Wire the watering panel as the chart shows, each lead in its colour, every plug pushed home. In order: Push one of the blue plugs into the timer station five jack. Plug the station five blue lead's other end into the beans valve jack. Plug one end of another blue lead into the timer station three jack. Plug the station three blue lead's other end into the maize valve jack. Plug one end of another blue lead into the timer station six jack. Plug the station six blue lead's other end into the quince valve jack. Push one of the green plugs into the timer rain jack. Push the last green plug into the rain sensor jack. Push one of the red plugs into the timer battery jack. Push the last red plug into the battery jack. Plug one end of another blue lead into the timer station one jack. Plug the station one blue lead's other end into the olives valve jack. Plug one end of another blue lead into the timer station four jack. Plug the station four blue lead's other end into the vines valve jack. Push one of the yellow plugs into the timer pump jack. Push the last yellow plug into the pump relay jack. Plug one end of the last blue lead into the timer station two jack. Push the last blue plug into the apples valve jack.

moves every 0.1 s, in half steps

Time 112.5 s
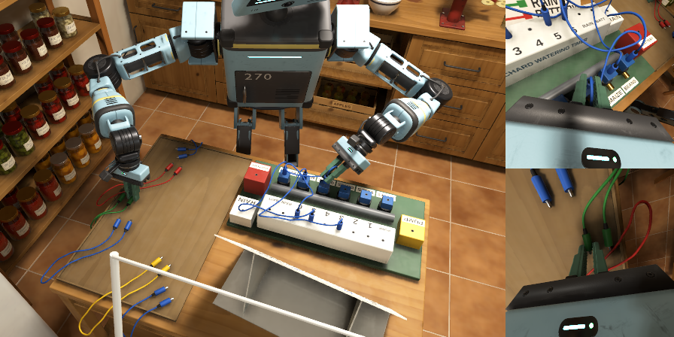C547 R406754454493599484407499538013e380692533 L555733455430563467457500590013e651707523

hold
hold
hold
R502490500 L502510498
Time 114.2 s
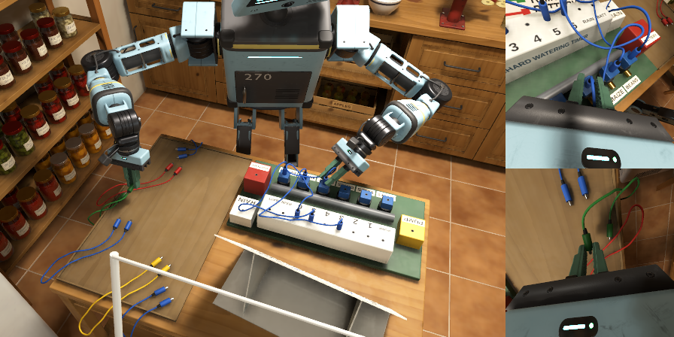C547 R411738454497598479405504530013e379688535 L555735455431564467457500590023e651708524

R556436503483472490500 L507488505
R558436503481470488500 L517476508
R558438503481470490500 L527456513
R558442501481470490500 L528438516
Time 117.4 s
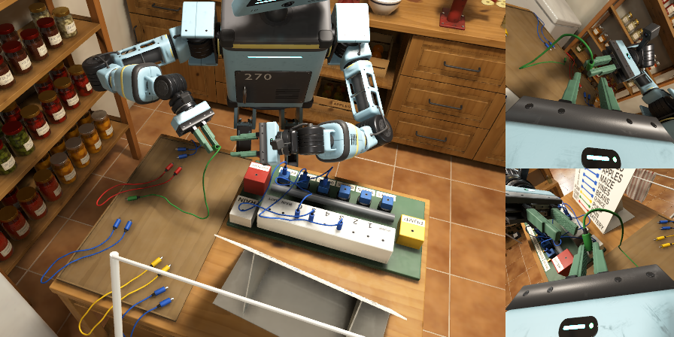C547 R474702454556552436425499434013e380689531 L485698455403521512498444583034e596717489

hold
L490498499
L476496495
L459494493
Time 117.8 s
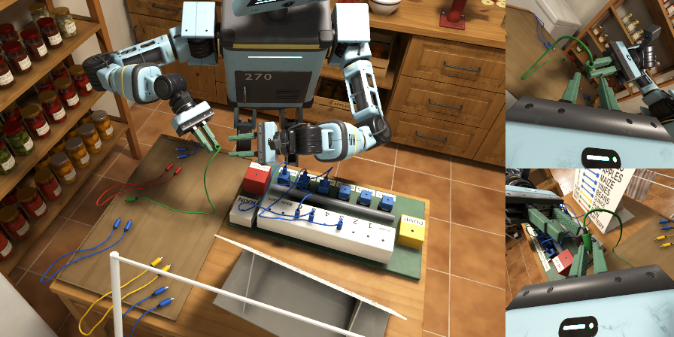C547 R474702454556552436425500434013e380689531 L483698454403521512498444583034e594716489

L449492491
L454496496
L468502500500500500500
L482504502
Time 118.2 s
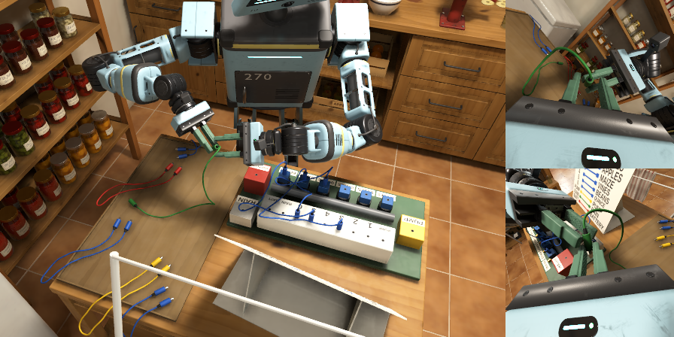C547 R474702454556552436425500434013e380689531 L474697453403521512498444583034e586714487

L492502501
L498502500
hold
L500500500500500500466
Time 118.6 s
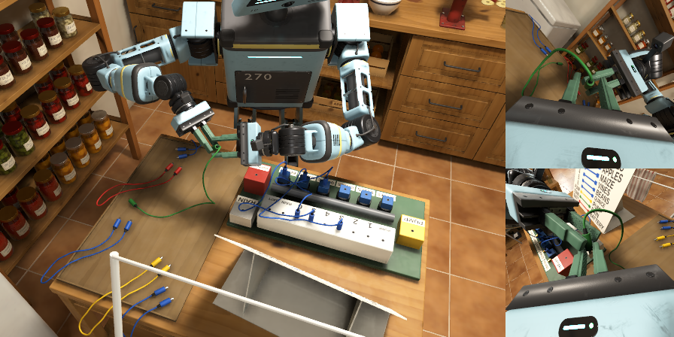C547 R474702454556552436425500434013e380689531 L473697453403521512498444583034e585714487

hold
hold
hold
hold
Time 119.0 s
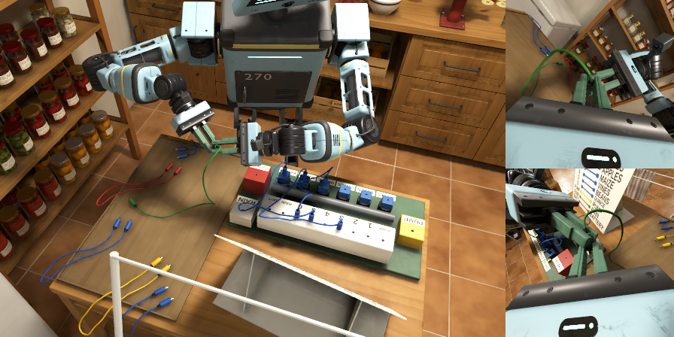C547 R474702454556552436425500434012e380689531 L473697453403521512498444583013e585714487

hold
R500500500500500500516
hold
hold
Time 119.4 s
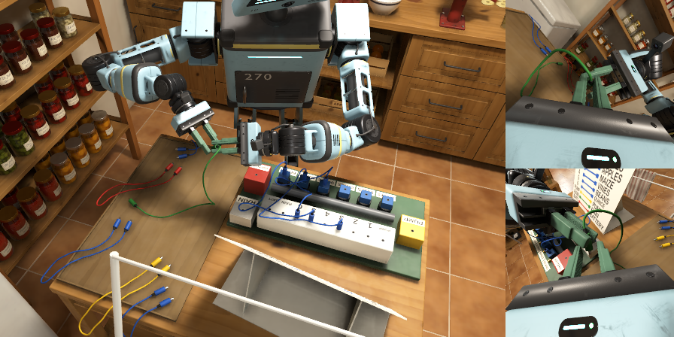C547 R474702454556552436425500434028e380689531 L473697453403521512498444583013e585714487

hold
hold
hold
R491496511 L508494497
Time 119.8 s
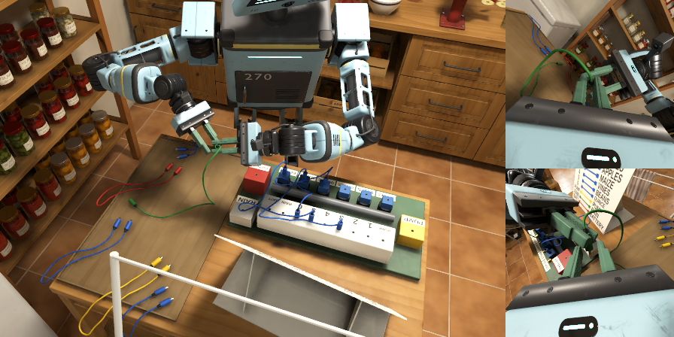C547 R473702454556552436425500434028e380689531 L473697453403521512498444583013e585714487

R477492523502498502500 L517488492
R458492529501494506500 L530482486
R442498527503490510500 L539482481
R432508511506484519500 L538488483
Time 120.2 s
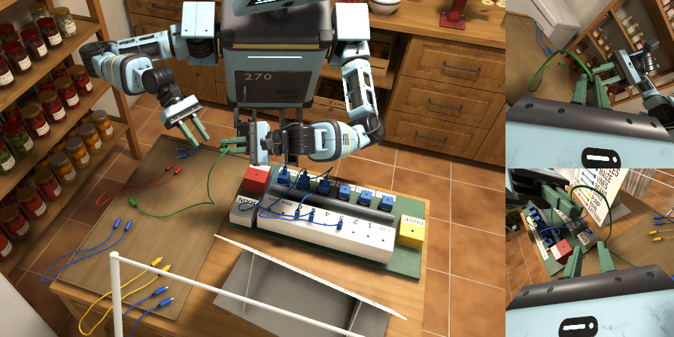C547 R463701460556557440429496430028e376684542 L480694450403521512498444583013e589713486

R430516495507478525500 L532496488
R431520489507474525500 L519500492
R429522489507472525500
R429524491507472525500
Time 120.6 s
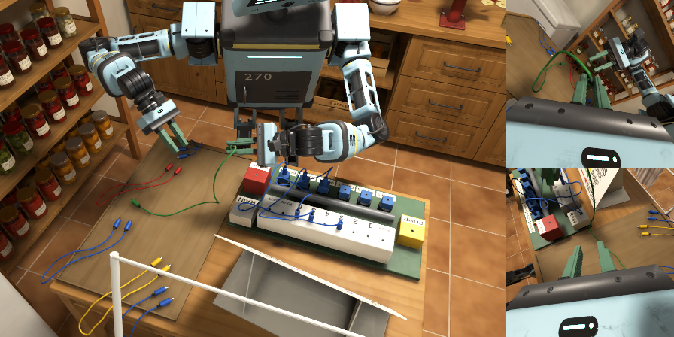C547 R448705458555570454445488417028e375682546 L483694449403521512498444583013e591713487

R429528491507472525500e501494492
R431534489507472523500e504498484
R429536489507470523500
R429538489507470521500
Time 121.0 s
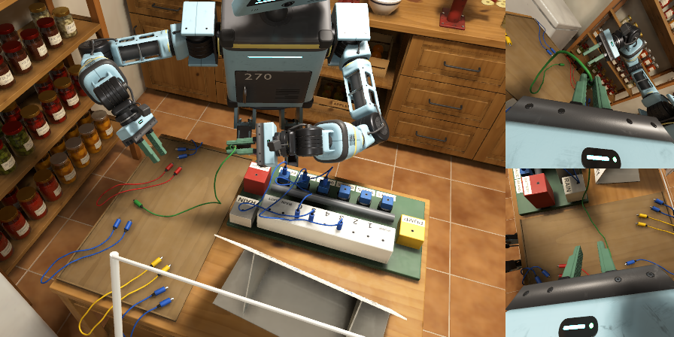C547 R432712456551581470467486407028e376682543 L483694449403521512498444583013e591712487

R429538489507470521500
R429542489509470521500
R427546489510468519500
R427550489510468515500
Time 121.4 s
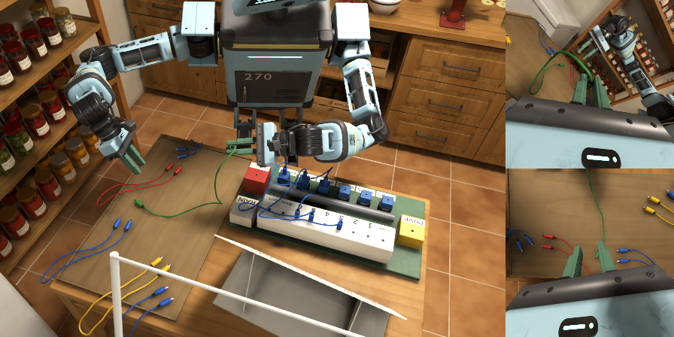C547 R417721453544589487491489401028e378685536 L483694449403521512498444583013e591712487

R427554491510468515500
R429554491510468515500
R431552489510468515500
R443542491509474511500
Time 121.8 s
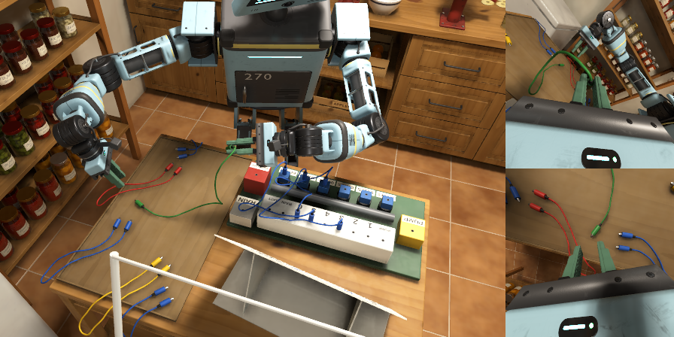C547 R402732451537593504516498401028e382688527 L483694449403521512498444583013e591712487

R459530493505482509500
R476516497501490506500
hold
R498500500
hold
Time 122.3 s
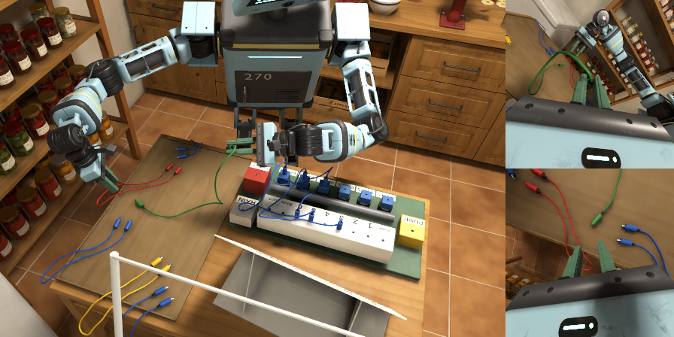C547 R397735451534594507522500402028e384689523 L483693449403521512498444583013e591712487

hold
R502500500502506502500
R504500501501512504500
R506500503501522506500
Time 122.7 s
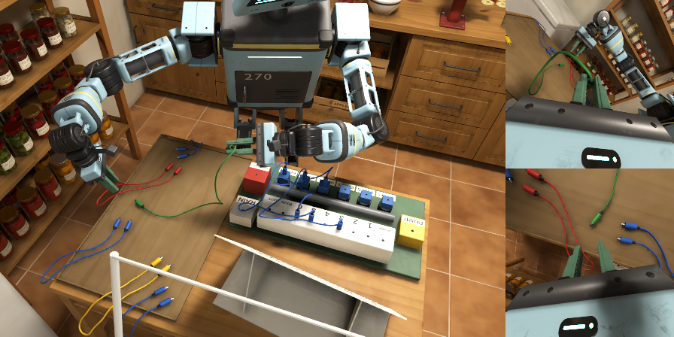C547 R398735451532595506516501401028e384689524 L483694449403521512498444583013e591713487

R509500505503530506500
R509500505503534506500
R509500505503534508500
R509502507503534508500
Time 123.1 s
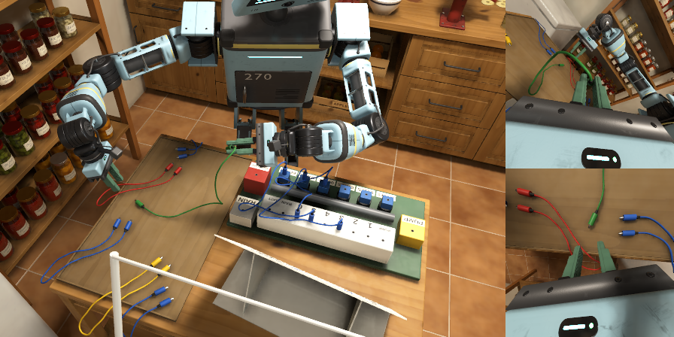C547 R400735452527596500491503400028e382689528 L483694449403521512498444583013e591713487

R509502507503536506500
R509500505501536506500
R509500505501536506500
R509500505501536506500
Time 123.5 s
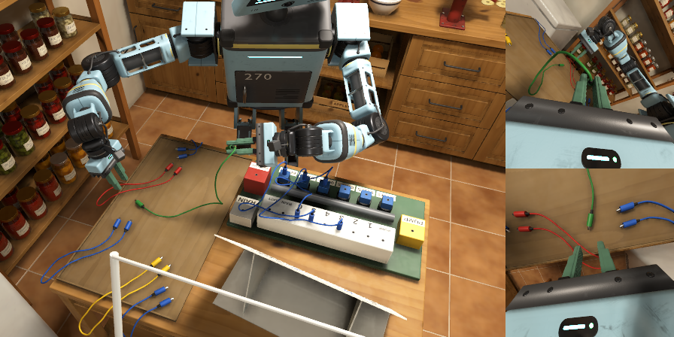C547 R402736453521598495464503407028e380688532 L483694449403521512498444583013e591713487

R509500505501536506500
R509500505499536504500e492486515
R509500505499536504500e494488513
R509500505499532504500
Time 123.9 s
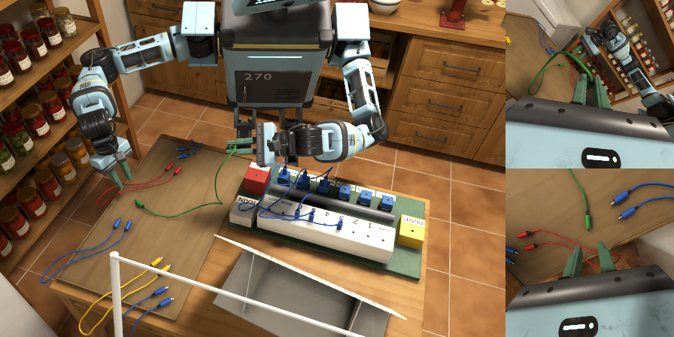C547 R404735454515598490440501420028e379686535 L483693449403521512498444583013e591713487

R507500505499528504500
R505502505500518502500
R502500500500510500500
R500500500500504500500
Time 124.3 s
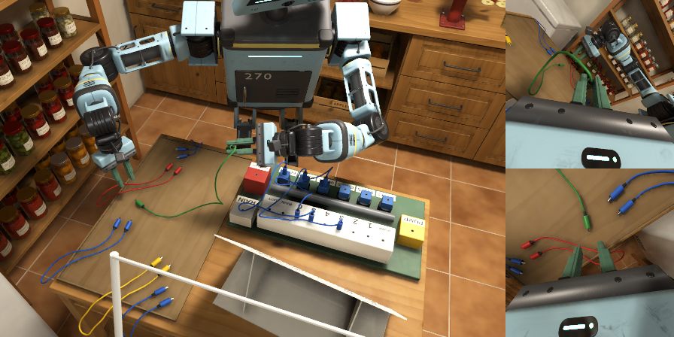C547 R405736455513598488431500428028e378686536 L483694449403521512498444583013e591712487

hold
hold
hold
R505514495
R512532487
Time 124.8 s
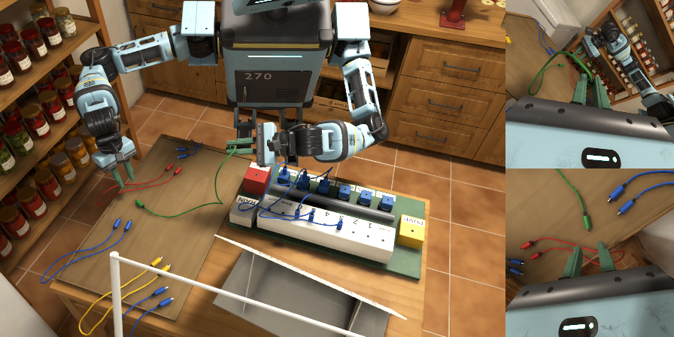C547 R405737455513598488431500428028e378686536 L483693449403521512498444583013e591712487

R521552480
R523566477500498500500
R518564482
R511552489
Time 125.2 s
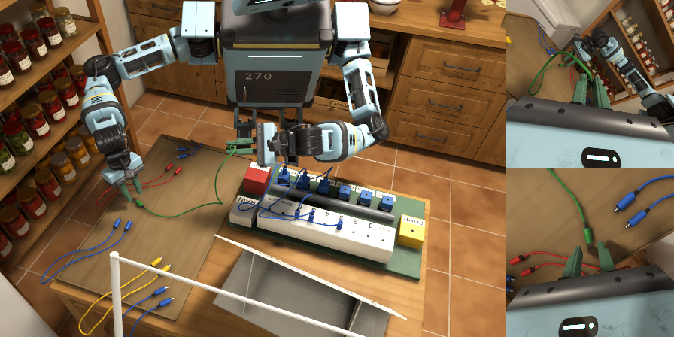C547 R410749451513599488432500427028e381691531 L483694449403521512498444583013e591712487

R504536497
R502522500
R500510500
hold
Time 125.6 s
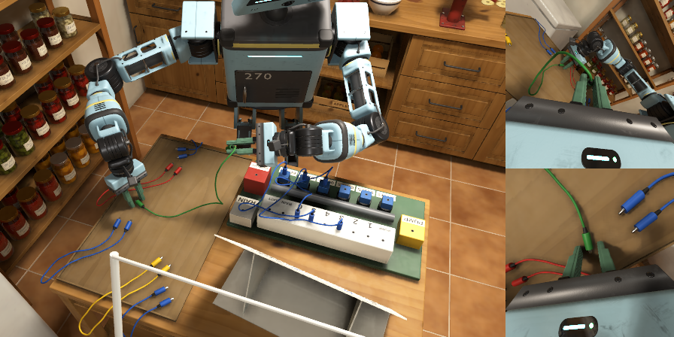C547 R410754450513598488432500427029e382693530 L483693449403521512498444583013e591712487

hold
R500502500500500500471
hold
hold
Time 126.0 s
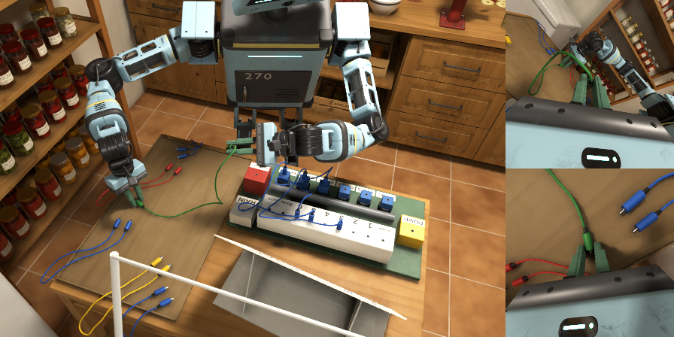C547 R410754450513599488432500427013e382693530 L483694449403521512498444583013e591712487

hold
hold
hold
hold
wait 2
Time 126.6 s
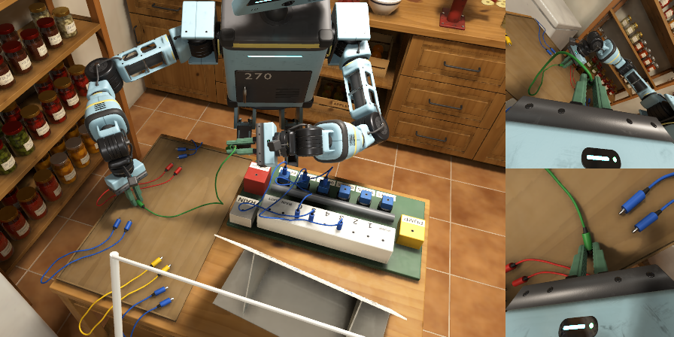C547 R410754450513598488432500427013e382693530 L483694449403521512498444583013e591712487

hold
hold
hold
hold
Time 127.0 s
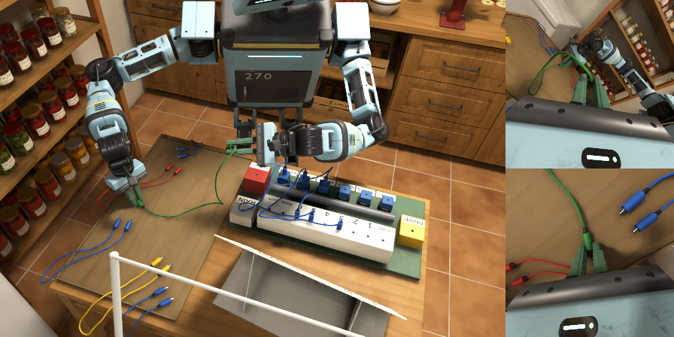C547 R410754450513598488432500427013e382693530 L483694449403521512498444583013e591712487

hold
hold
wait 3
R498490500
R500472500
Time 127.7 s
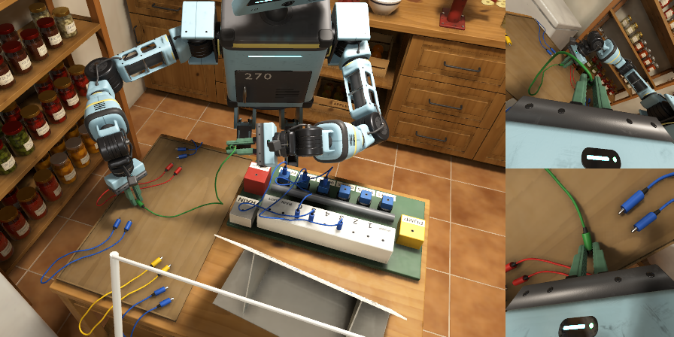C547 R410753450513598488432500427013e382693530 L483694449403521512498444583013e591712487

R508444499496500498500
R520424503495500495500
R542414505489500489500 L502500498
R562414508484500482500 L502500496499498496500
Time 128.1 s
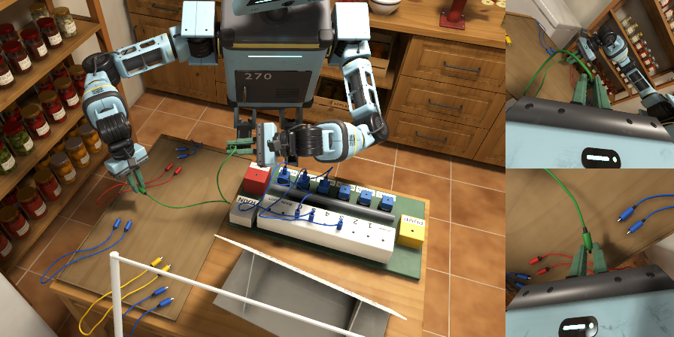C547 R417737451518597482432499427013e380689532 L483694448403521512498444583013e591712487

R573412509481500477500 L509502491495492491500
R579412510479500475500 L516504486492484487500
R583414511477500475500 L522506483490480481500
R583416511477500475500e492478517 L525506479489476476500
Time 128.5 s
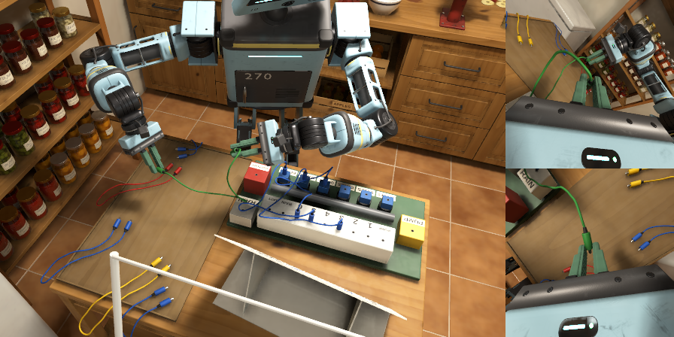C547 R434718453534588466431499427013e378685537 L487694445406533499481450585013e596708486

R583426511477500473500 L525508475487476476500
R585438511475500473500 L527508475487476476500
R589452513475500473500 L527506477487476476500
R591460514475500473500 L529506478487476476500
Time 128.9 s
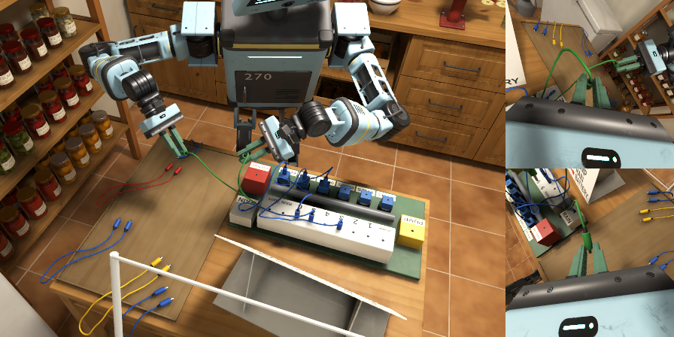C547 R450707455548574453431500428013e377683539 L492696441413546481461462584013e603700484

R589462511473498472500 L529506476489476476500
R586468507475498475500 L529504476489474476500
R573482497482500480500 L529504476487474476500
R558496489490500487500 L531504478487476476500
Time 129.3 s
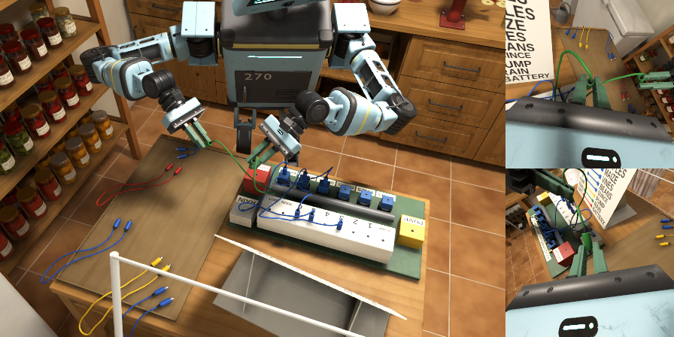C547 R468700456560556443431500428013e378686537 L499697436428557461441478577013e605693483

R538506487495500493500 L531504478487476476500
R517508490 L531504478489476478500
R505506495 L531508478490480481500
L533516478492484485500
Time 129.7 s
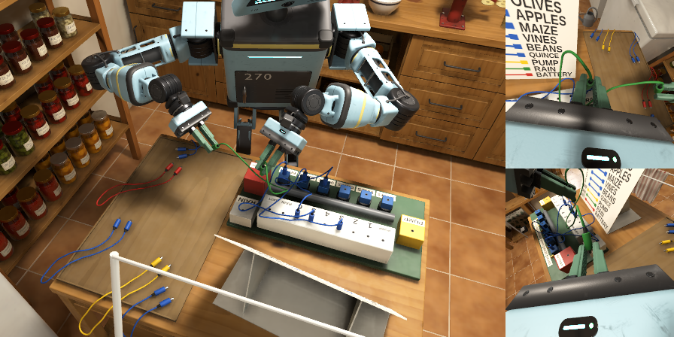C547 R474701454562552441431500428013e380689532 L506698430447564444425496566013e605687482

R500500500 L537528477495490489500
L538536475497496496500
L538542473
L538544475500500500500e530518514
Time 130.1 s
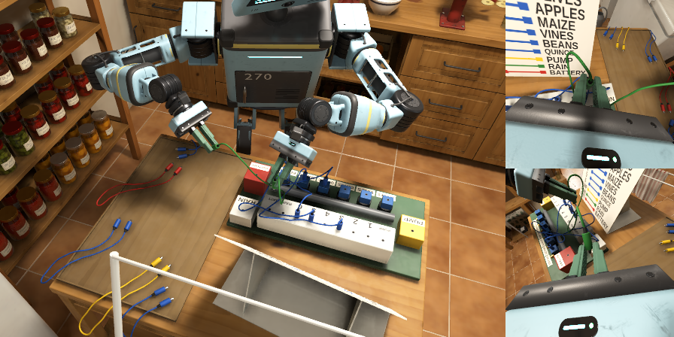C547 R474701454562553441431500428013e380689532 L514707425451564441423500564013e610690484

L537544477e528516514
L533546478e525520513
L526554483
L516554488
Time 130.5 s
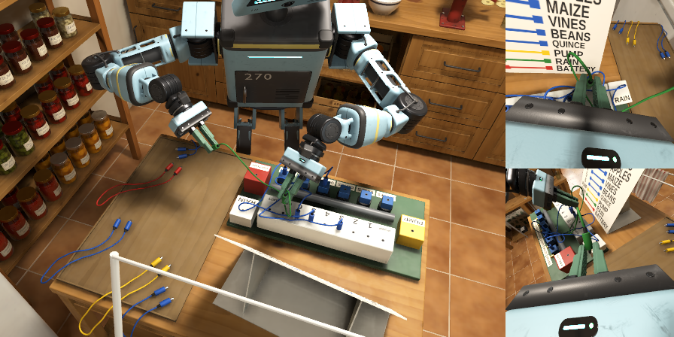C547 R474701454561553441431500428013e380689532 L521717421451564441423500564013e615695487

R500500500498500500500 L507546495
L502530498
L500516500
hold
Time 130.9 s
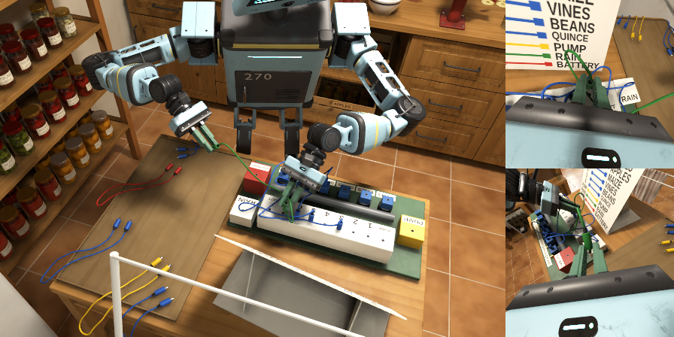C547 R474701454562552441431500428013e380689532 L521723420451564441423500564013e616699488

hold
hold
R514500502
R532500504
R556498505e524510453
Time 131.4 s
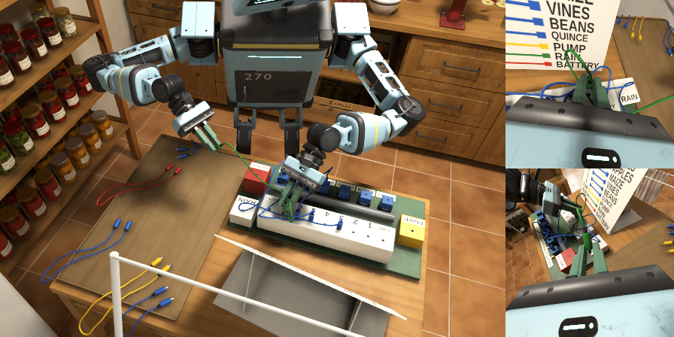C547 R477701455562552441431500428013e381690530 L521723420451564441423500564013e616699488

R572498505
R576500506
R566502506
R542500505
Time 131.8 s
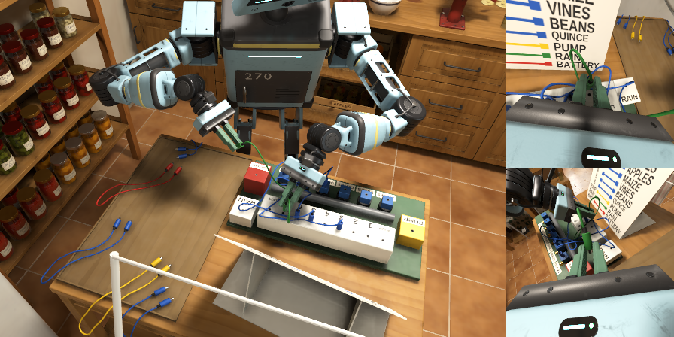C547 R492701456561552441431499428013e389694517 L521723420451564441423500564013e616699488

R518498502
hold
R500500500
hold
hold
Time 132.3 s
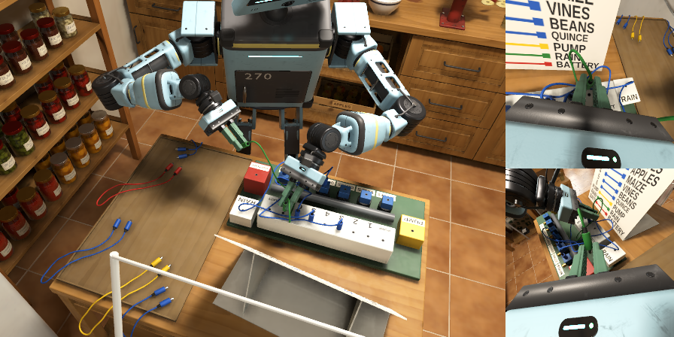C547 R494701456561552441431499428013e391695515 L521723420451564441423500564013e616699488

L501504506
L500510512
L500514514
L498516516
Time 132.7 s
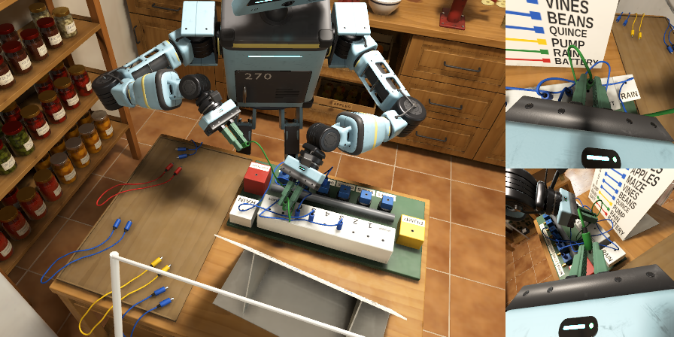C547 R494701456561552441431499428013e391695515 L521725423451564441423500564013e616700489

L499516510
L499516504
L502518500
L502518500
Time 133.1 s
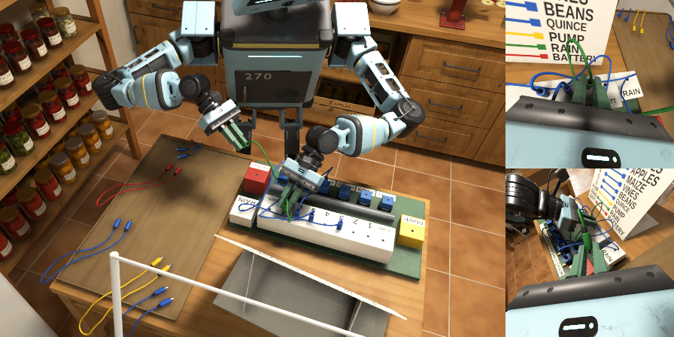C547 R494701456561552441431499428013e391695515 L521729424451564441423500564013e617702490

L500514500500498500500
L500508500
hold
hold
